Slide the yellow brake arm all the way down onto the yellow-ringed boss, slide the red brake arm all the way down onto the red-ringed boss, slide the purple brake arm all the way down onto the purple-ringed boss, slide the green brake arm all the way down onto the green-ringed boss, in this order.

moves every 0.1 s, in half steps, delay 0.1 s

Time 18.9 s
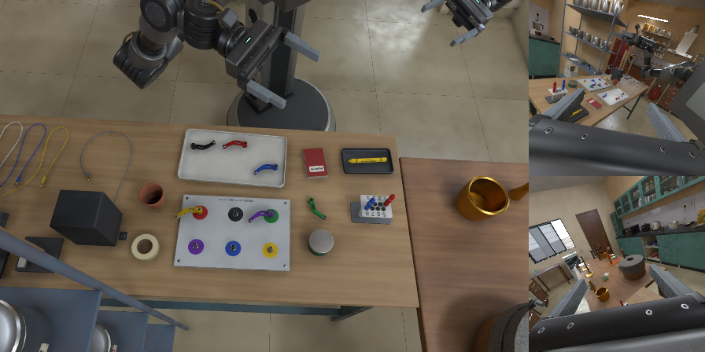C563 R525630363584507446446510417110e435675413 L621667444415507448447487584110e689683541

hold
R500494500 L500494500
R500482500e500482500 L500482500e500482500
R500464500e500466500 L500464500e500464500
R500450502e500450500 L500450502e500452500
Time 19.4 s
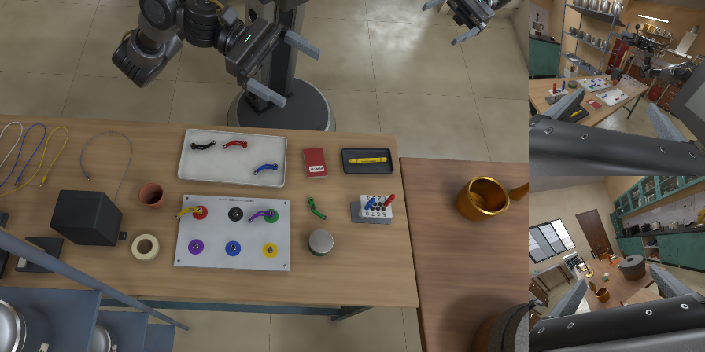C563 R525627363584507446446510417110e435673413 L621665443415507448447487584110e689682541

R500442502e498442498 L498444502e502450498
R500446502e498446498 L498446500e502452498
R500454500e500454500 L500454500e500454500
R500458500e500458502 L500456500e500456500
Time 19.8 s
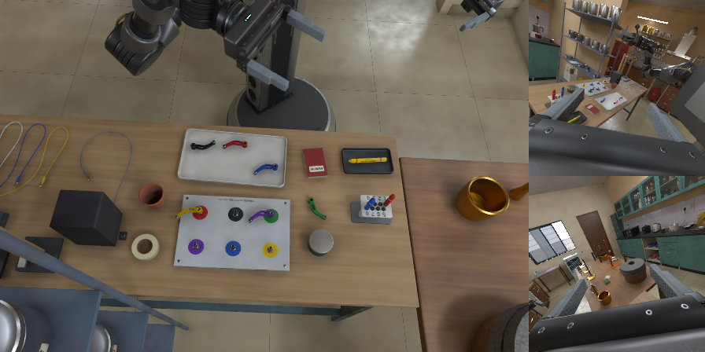C563 R525616364584507446446510417110e434662412 L621654444415507448447487584110e689672540

R500460500e502462502 L500460500e498456502
R500472500e505476503 L500472500e498466502
hold
hold
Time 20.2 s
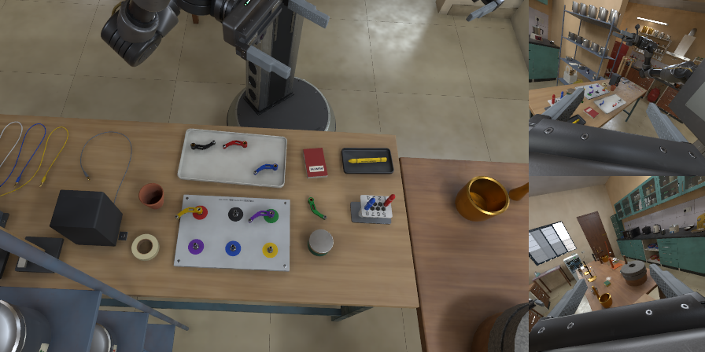C563 R525610364584507446446510417110e435655413 L621647444415507448447487584110e689663540

hold
R500498500
hold
R498500502500500500460
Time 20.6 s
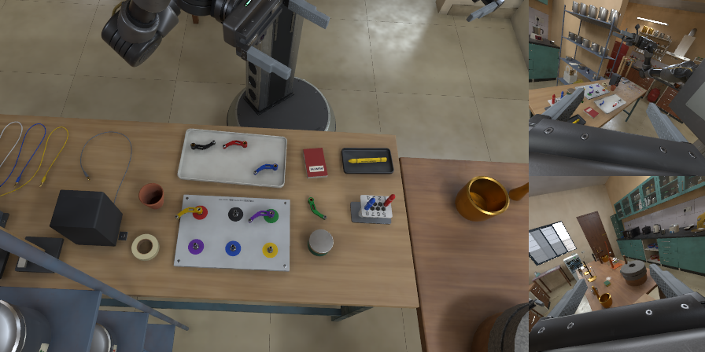C563 R525610363584507446446510417110e435655413 L621647443415507448447487584110e689663541

R494508499502504500460
R489522494506508501460 L500500500
R477546486511518502460
R466566482517526503460e489524525
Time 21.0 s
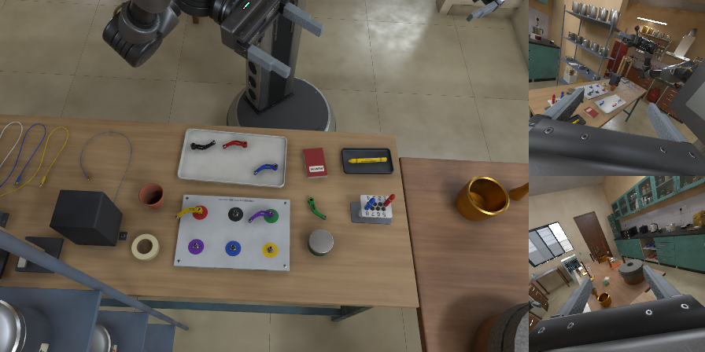C563 R524613363582509443443513419082e435656413 L621647444415507448447487584110e689663541

R457582480521532504464e476518535
R455588478524534506500e465504542
R453590479522534506500e469502541
R453588479521534504500e467494541
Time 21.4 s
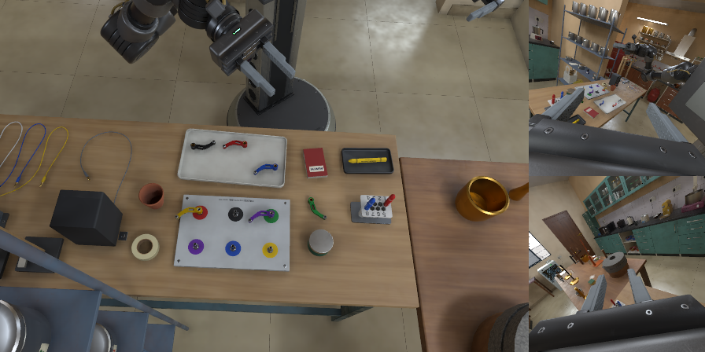C563 R515629358567520429426521436038e431660420 L621647444415507448447487584110e689663541

R453592479523536504500e474494532
R453590481523536504500e482492522
R451590481524536506500e477482517
R451590481524536506500e476472511
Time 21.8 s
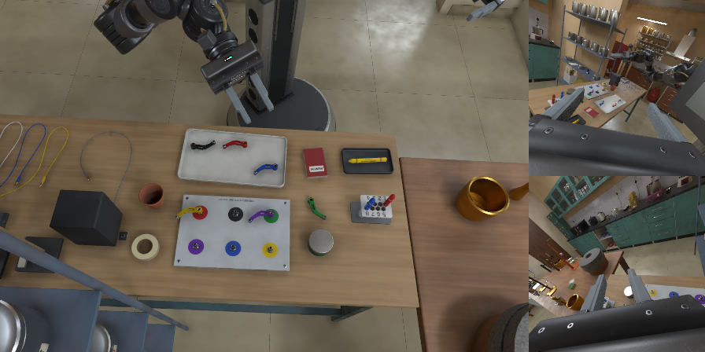C563 R506648354548533419413527460038e426660427 L621647444415507448447487584110e689663541

R452592483524536506500e482472504
R452590483523534504500e491478498
R450592484523534504500
R450592484523536504500
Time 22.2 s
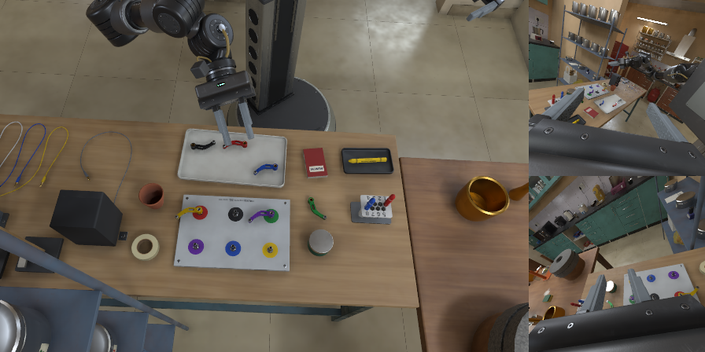C563 R496666350527548416405529487038e423656428 L621647444415507448447487584110e689663541

R452590485522536506500
R452590485524534506500
R455586487523532504500
R457582488521532504500e516428450
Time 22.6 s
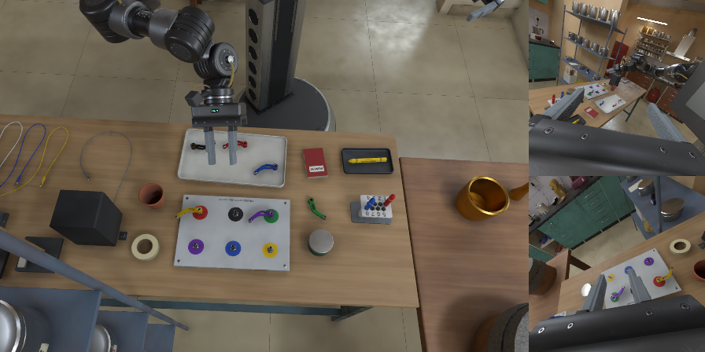C563 R486685347505561421405526514038e423648424 L621647444415507448447487584110e689663541

R457576490519530504500e522458455
R457568490517528505500e528510468
R462568493519526502500
R462574493519528502500
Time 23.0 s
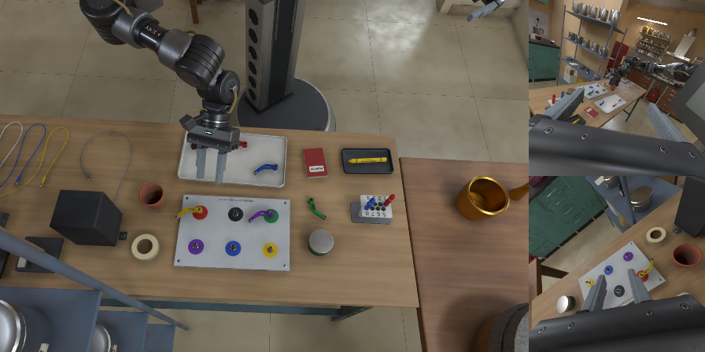C563 R478700345488571430409521537038e427642416 L621647444415507448447487584110e689663541

R458584492521532504500
R457588490524534506500e550558474
R455588491524534505500e547538472
R455580491521534504500e542524473
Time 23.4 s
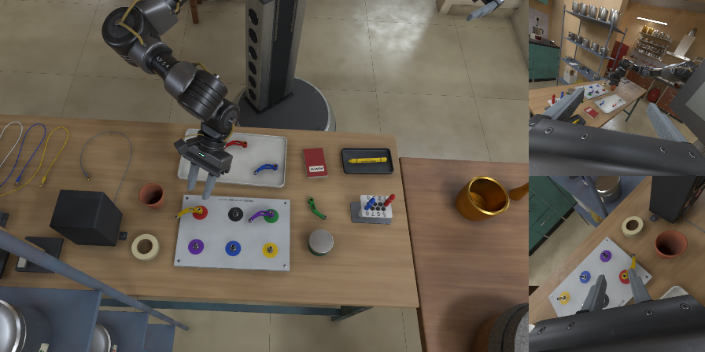C563 R469716343472580446420511558038e435655412 L621647444415507448447487584110e689663541

R454572493521532504500e538518474
R460548492515524503500e528506478
R470528494511516502500e517498484
R485510497e509498492
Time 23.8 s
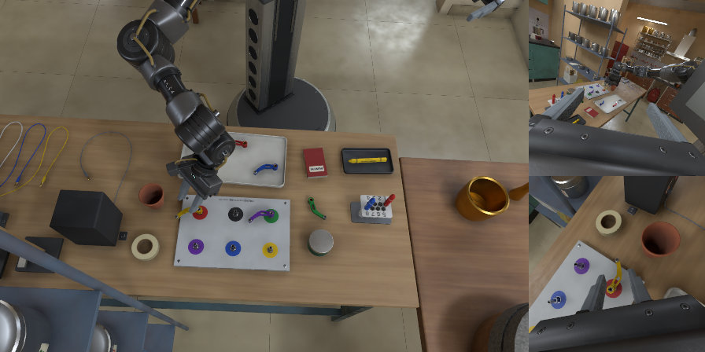C563 R460729341461585463433501574038e443658407 L621647443415507448447487584110e689663541

hold
R498500500500500500500 L500500502
hold
hold
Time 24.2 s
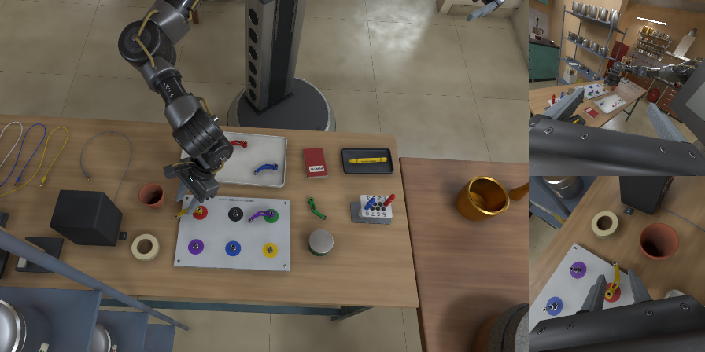C563 R459730341460585465434500575038e444658406 L621647444415507448447487584110e689663541

R498504498500500500489
R495512495e500494498
R488522490e500494498
R483528485e500498500
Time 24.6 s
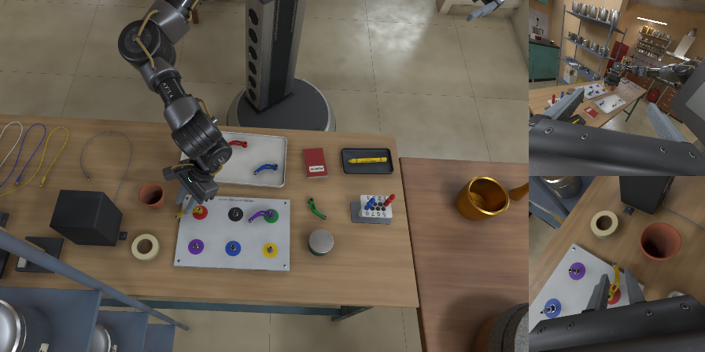C563 R458732340460585466434500575027e444658406 L621647444415507448447487584110e689663541

R485530485
R487528486
R490520492
R493514495
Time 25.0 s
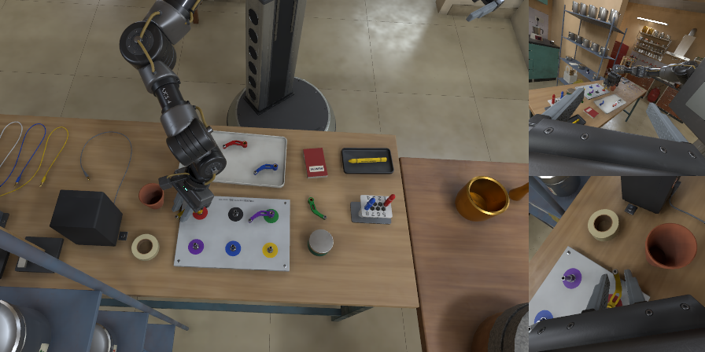C563 R455738337460585466434500575027e444658406 L621647444415507448447487584110e689663541

hold
hold
hold
R500500500500500500473
hold
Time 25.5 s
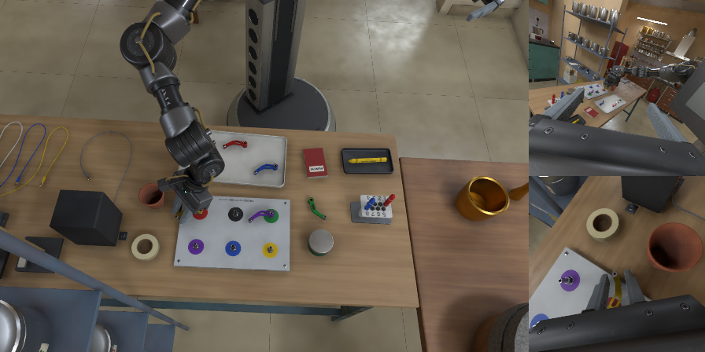C563 R454739337460585465434500575027e445659406 L621647444415507448447487584110e689663541

hold
hold
hold
hold
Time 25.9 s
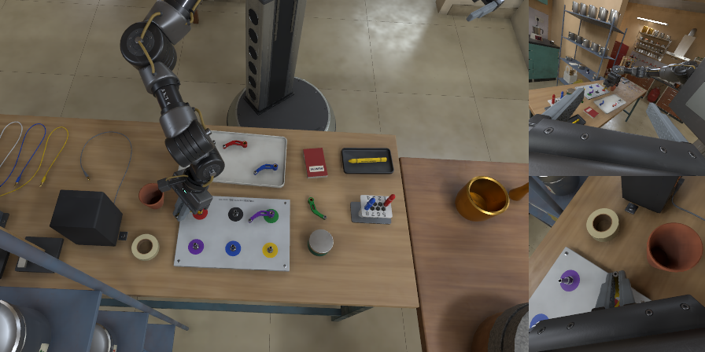C563 R454739337461585465434500575008e445659406 L621647444415507448447487584110e689663541

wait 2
R500496500
R500492502
R500486502
R500484500500500498500
R502480500
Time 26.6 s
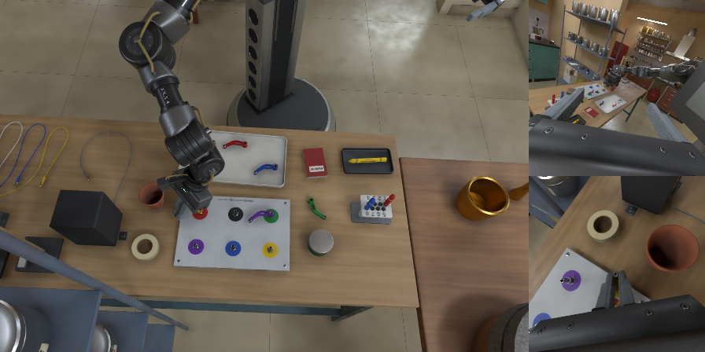C563 R454737337460585465434500575008e444658406 L621647444415507448447487584110e689663541

R500478500
R500476500
R502476500
R513478493502496500500
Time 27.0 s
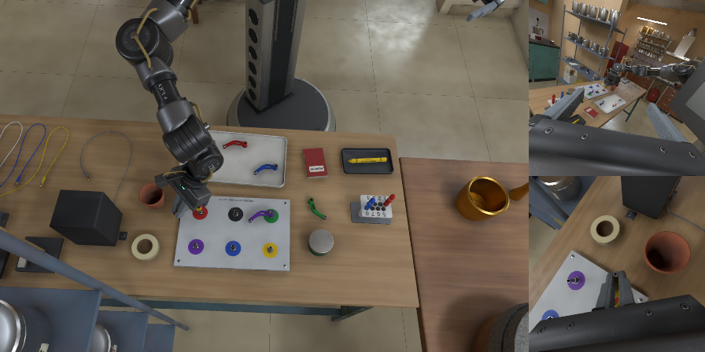C563 R454733337461585465434501575008e443656406 L621647444415507448447487584110e689663541

R527482482500488500500
R552486465500478500500
R578490452498468502500
R594492440498464502500
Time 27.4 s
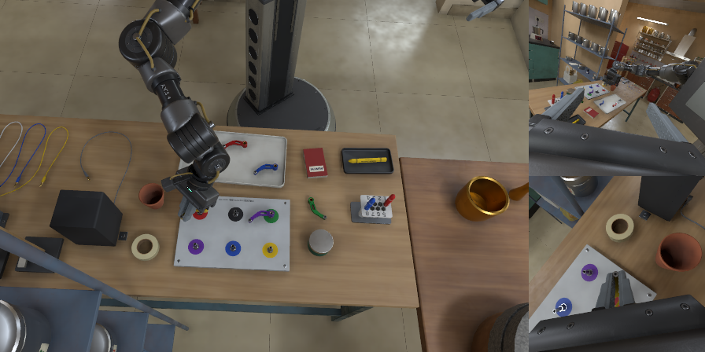C563 R462729332465586462427500568008e445656404 L621647444415507448447487584110e689663541

R604496436498460502500
R603498435498460502500
R603500435498460502500
R605500434498460502500
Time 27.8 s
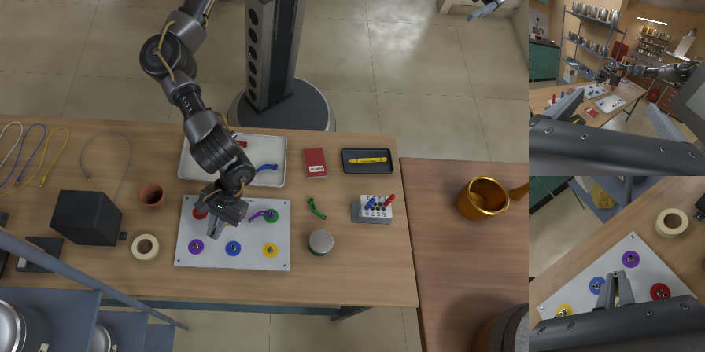C563 R482729319475585453411499546008e456659399 L621647444415507448447487584110e689663541

R604500437496460503500
R598502442496460501500
R586508448498466500500
R562514463498474500500
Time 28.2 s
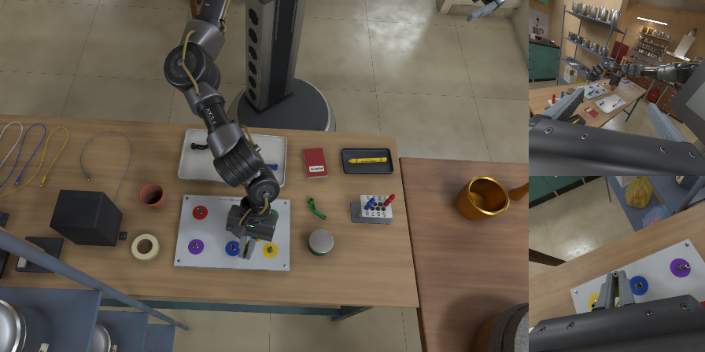C563 R502729307487584447402498520008e470661393 L621647444415507448447487584110e689663541

R538518478498484500500
R516516491
R504510497
R498506500
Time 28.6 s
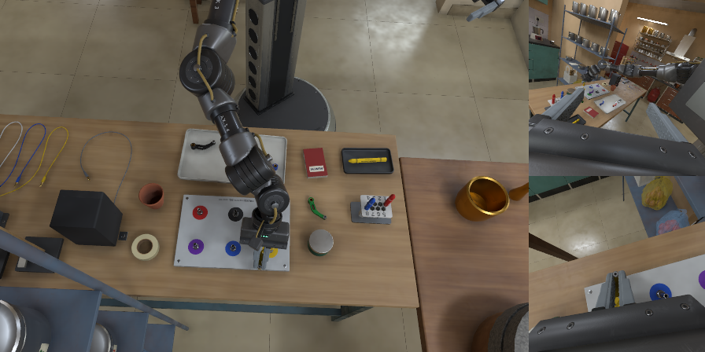C563 R510733302492584446401497510008e478661391 L621647444415507448447487584110e689663541

hold
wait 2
R500502502
R500506502502498500500
R500508502
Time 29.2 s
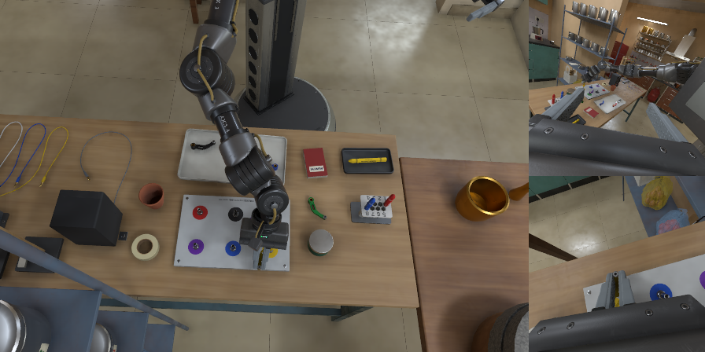C563 R509733302492584446401497510008e478662391 L621647444415507448447487584110e689663541

hold
R500504502
hold
R500502500
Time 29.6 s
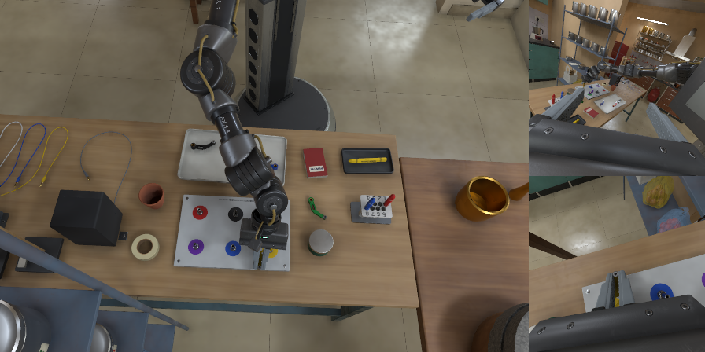C563 R509735303493584446400498510008e478662391 L621647444415507448447487584110e689663541

R500502500
R500504500
hold
R500504500
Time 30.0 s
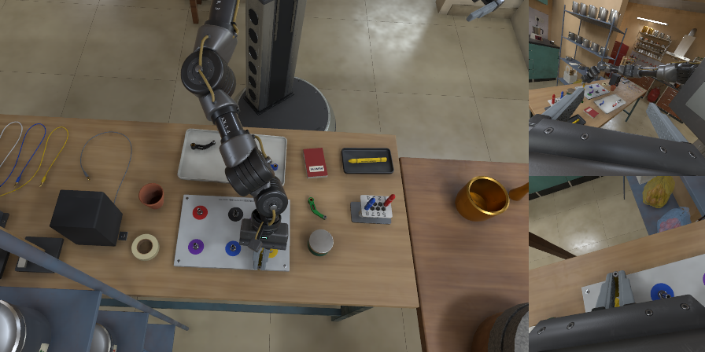C563 R509735303493584446400498510008e479662391 L621647444415507448447487584110e689663541

R500508500
R500510500500500498500
R500514500
R500514500
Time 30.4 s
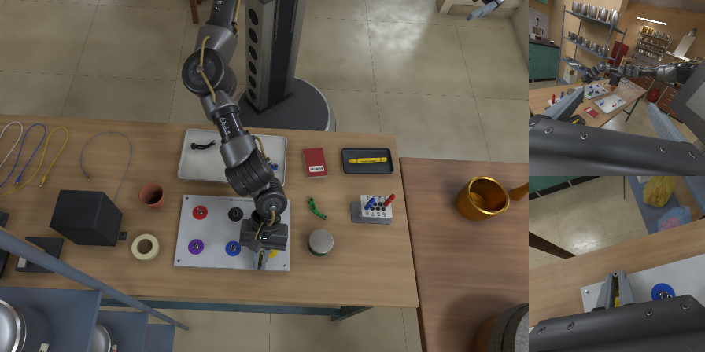C563 R509736303493584446400498510008e479663391 L621647444415507448447487584110e689663541

R500514500
R498510500500500500500
hold
R500502500
